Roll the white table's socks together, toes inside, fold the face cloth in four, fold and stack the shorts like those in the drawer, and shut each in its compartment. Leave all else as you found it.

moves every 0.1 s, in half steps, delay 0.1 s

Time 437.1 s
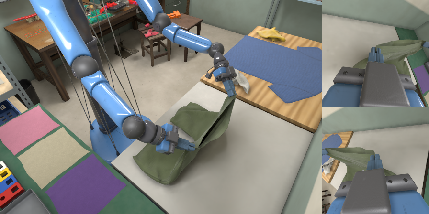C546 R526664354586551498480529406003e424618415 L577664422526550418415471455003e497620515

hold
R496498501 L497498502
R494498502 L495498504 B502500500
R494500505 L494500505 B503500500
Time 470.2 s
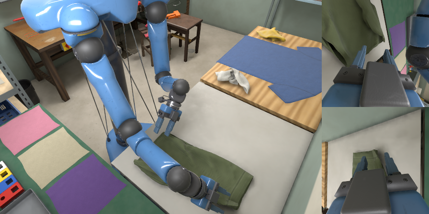C546 R551695317569572491450538422052e463675384 L499695397460571442420442484052e499694495

R468486504505522514500 L556484533500520480500
R463496507509522516500 L548494514500518480500
R460502510509524516500 L544500505499516478500
R460502510511524515500 L541500502499514478500
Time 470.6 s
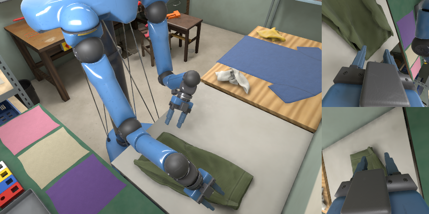C546 R544692318560579483435534432052e463676386 L510692403463576447412453495052e503693493

R462500508511522515500 L542500504500514480500
R461500511509522516500 L544500505500516480500
R461500511509524516500 L544500505499514478500
R461500511511524515500 L542498504499514478500
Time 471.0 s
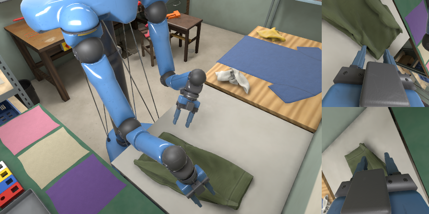C546 R535692320547586480421531447052e462678388 L519692404469581451405468506052e506691490

R459500512511522515500 L542498504500514480500
R458500511509522516500 L542500504500514480500
R460498510509524516500 L542500504499514478500
R461498511511524515500 L542498504499516478500
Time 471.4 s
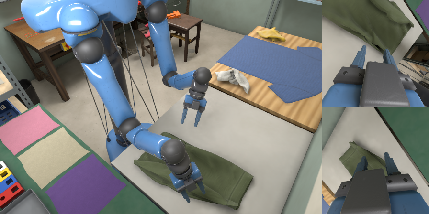C546 R526692323533592479409524465052e462678388 L529692405477585453403483517052e509690487

R459498512511522515500 L542498504500516480500
R461500511509522516500 L540500503499512481500
R478500507505514511500 L524500502499508488500
R494500502502504503500
